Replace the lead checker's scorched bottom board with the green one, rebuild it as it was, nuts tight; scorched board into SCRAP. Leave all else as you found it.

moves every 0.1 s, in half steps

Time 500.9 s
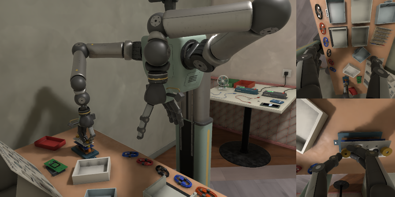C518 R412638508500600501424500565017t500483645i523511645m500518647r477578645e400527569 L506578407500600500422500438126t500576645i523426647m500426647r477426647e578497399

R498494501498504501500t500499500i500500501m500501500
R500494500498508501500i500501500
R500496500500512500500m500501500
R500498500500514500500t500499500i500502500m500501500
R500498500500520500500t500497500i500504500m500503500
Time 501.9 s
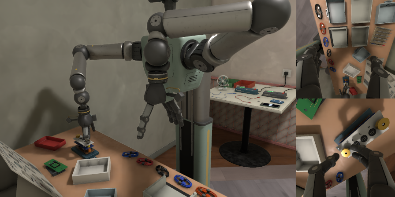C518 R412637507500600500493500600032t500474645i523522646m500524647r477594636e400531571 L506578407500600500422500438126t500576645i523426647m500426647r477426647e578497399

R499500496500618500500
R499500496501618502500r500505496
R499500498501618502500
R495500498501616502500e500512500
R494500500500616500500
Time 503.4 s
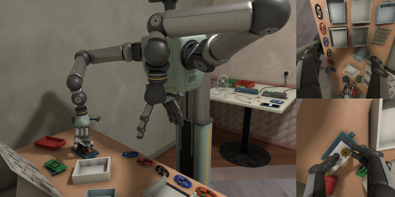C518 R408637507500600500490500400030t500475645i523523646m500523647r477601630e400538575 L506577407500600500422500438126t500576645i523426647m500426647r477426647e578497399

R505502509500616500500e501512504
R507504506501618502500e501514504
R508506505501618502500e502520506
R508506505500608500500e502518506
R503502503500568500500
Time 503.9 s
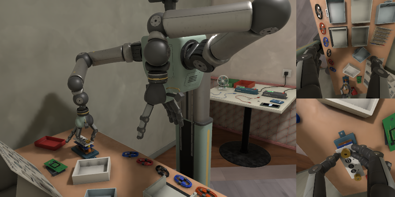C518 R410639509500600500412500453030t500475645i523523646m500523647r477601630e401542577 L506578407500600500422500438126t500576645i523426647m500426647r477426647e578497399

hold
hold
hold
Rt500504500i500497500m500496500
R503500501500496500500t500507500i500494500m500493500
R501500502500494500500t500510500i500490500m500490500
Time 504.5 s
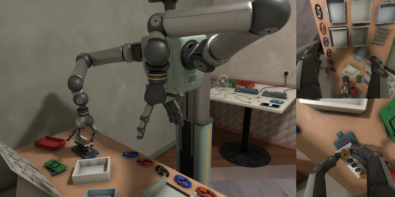C518 R410639509500600500405500470025t500478645i523521646m500520647r477601630e401543576 L506578407500600500422500438126t500576645i523426647m500426647r477426647e578497399

R501498502498492501500t500505500i500490500m500495500
R501498502498488501500t500501500i500495500m500500499
R501498502500480500500t500502499i500500499m500497499
R498498501500454500500t500506498i500499499m500493498r500500499
R497498499500424500500t500510496i500496498m500490497r500497503
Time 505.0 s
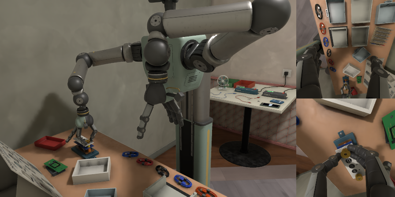C518 R409639509500600500413500451019t500481645i523513646m500517647r477601631e401542577 L506577407500600500422500438126t500576645i523426647m500426647r477426647e578497399

R497498497500404500500t500512496i500494498m500489497r500494505e498486488
R496498495499388498500r500493505
R498498494499384498500t500511496m500489496r500493505
R500498494500384500500r500493505e498484484
R500498496500384500500r500493504
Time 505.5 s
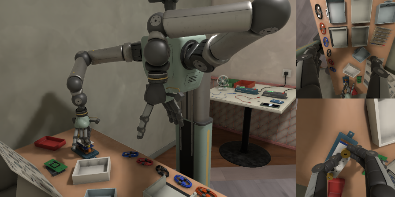C518 R408639507500600500495500400016t500483645i523512645m500517647r477591638e400539574 L506577407500600500422500438126t500576645i523426647m500426647r477426647e578497399

R502498495499382498500r500494504e498482484
R505498496499382498500
R505498496499384498500r500495503
R506498498500382500500r500497501e500482483 Le495498498
R506498500500382500500
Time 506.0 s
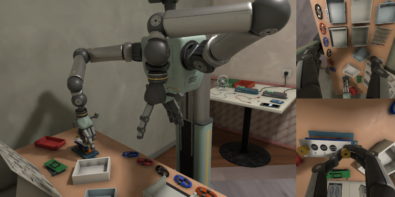C518 R409639506501600500581500442016t500483645i523512646m500517647r477584643e400534570 L506577407500600500422500438126t500576645i523426647m500426647r477426647e578498399

R506498500499384498500r500499500
R507498502499384498500i500495498r500496502e499480487
R506496504498382501500
R506498504498382501500
R507498506500382500500e501480487
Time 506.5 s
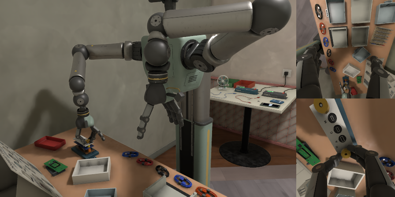C518 R411639505500600500584500554016t500483645i523512646m500518647r477579645e400529568 L506578407500600500422500438126t500576645i523426647m500426647r477426647e578497399

R505498507500382500500e502478484
R503498507499382498500e501496497
R501498508499384498500e500500504
R499496509500382500500e500502504
R499494509500382500500e499506509
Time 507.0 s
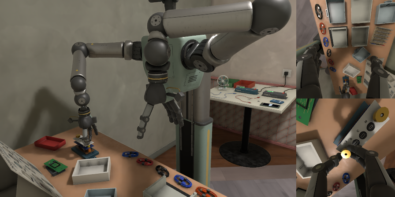C518 R412639507500600500489500599017t500483645i523512645m500518647r477579645e400527567 L506577407500600500422500438126t500576645i523426647m500426647r477426647e578497399

R497494508499382498500e499496509
R496494506499392498500e499500509
R497494503498434501500
R499496503498476501500
hold
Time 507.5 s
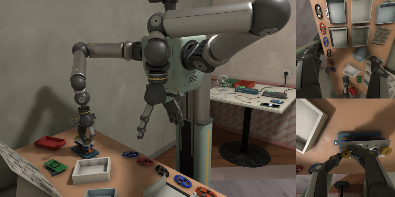C518 R412638508500600500424500565016t500483645i523512645m500517647r477579645e400527570 L506577407500600500422500438126t500576645i523426647m500426647r477426647e578498399

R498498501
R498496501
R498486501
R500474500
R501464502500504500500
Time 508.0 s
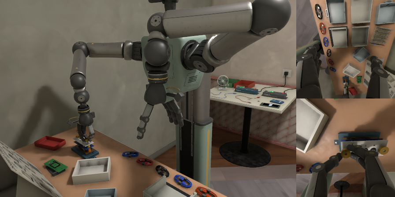C518 R411635508500600500424500565016t500483645i523512645m500517647r477579645e400525571 L506578407500600500422500438126t500576645i523426647m500426647r477426647e578498399

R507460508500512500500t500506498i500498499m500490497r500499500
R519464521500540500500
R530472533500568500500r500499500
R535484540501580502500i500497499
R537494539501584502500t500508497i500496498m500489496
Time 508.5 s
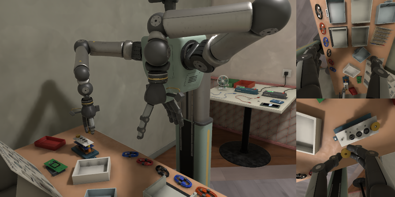C518 R417627514499600500459500591016t500483645i523512645m500517647r477578645e401524578 L506577407500600500422500438126t500576645i523426647m500426647r477426647e578498399

R537500541502586499500t500509496i500495498
R537500541502586499500t500510496m500488496
R537502539500584500500e504508526
R537508541500584500500e504506526
R535526540500582500500
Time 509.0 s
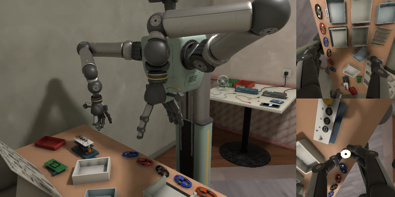C518 R426628525500600500537500593016t500483645i523511645m500517647r477577645e402527586 L506577407500600500422500438126t500576645i523426647m500426647r477426647e578497399

R533550536500576500500
R522574524500548500500
R509586512502520499500
R502580506
R501562504
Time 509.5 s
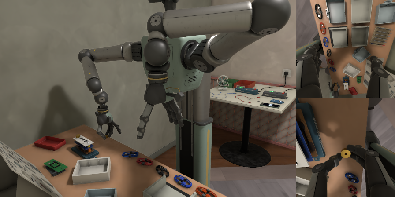C518 R431647530501600501569499572016t500483645i523511645m500517647r477577645e402539586 L506578407500600500422500438126t500576645i523426647m500426647r477426647e578497399

R503544503e499520487
R503532501499500503500
R501526502t500508497i500497499m500489496
R501524502t500506498i500498500m500491497
R501518502
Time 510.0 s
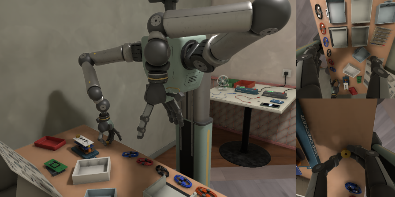C518 R431657530500600501569500572016t500483645i523512645m500517647r477577645e402544584 L506577407500600500422500438126t500576645i523426647m500426647r477426647e578497399

R503512501
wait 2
R501502502
Rt500507498i500497499m500490497
Rt500504499i500498499m500495498
Rt500499500i500500501m500499500
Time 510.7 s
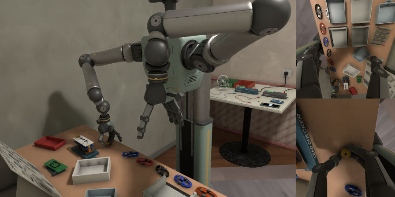C518 R431659530500600500569500572016t500483645i523512646m500517647r477577645e402545584 L506578407500600500422500438126t500576645i523426647m500426647r477426647e578497399

Ri500501500m500501500
Rt500499500i500501500
Rt500499500i500501499m500501500
Rt500498500i500502500m500502500
Rt500494500i500506500m500506500r500502499
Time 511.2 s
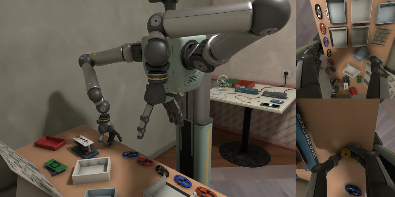C518 R431659530500600500569500572019t500482644i523514646m500519647r477577645e402545584 L506578407500600500422500438126t500576645i523426647m500426647r477426647e578497399

Rt500489500i500512500m500510500r500512494
Rt500487500i500511500m500511500r500514492
Rt500488501i500507501m500509500r500514492
Rt500491501m500506500r500513491
Rt500497501m500501500r500512491
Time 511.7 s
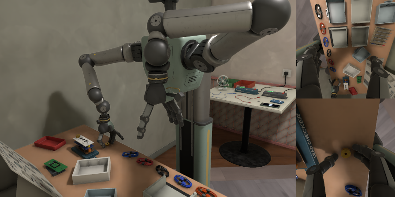C518 R431659530500600500569500572041t500471644i523526647m500530646r477594636e402545584 L506577407500600500422500438126t500576645i523426647m500426647r477426647e578497399

Rt500502500i500497500m500497500
Rt500511498i500492498m500490499r500499500
Rt500518495i500486496m500485497r500494505
Rt500520494i500487496m500485496
R501488502t500510497i500496498m500492498r500494505
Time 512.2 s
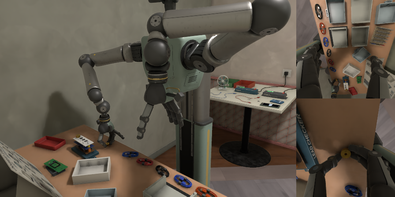C518 R431659530500600500569500572017t500483642i523514644m500518645r477596634e402545584 L506578407500600500422500438126t500576645i523426647m500426647r477426647e578497399

R501468502t500488504i500512503m500508502r500506495
R502446499t500485504i500515503m500510502
R502426499t500484504i500513503m500510502
R498410501500506500500t500494501i500504501m500503501
R494400500500518500500t500499500i500499500e501442519
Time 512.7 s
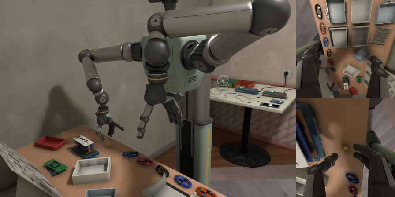C518 R431644530500600500570500571040t500470645i523528647m500528647r477602630e402537588 L506578407500600500422500438126t500576645i523426647m500426647r477426647e578497399

R487410499500540500500t500502500m500498500r500501499e503446518 Le496498500
R476440499500568500500e505466519
R470464499502586499500t500502500
R468482500502590499500
R467488498500594500500
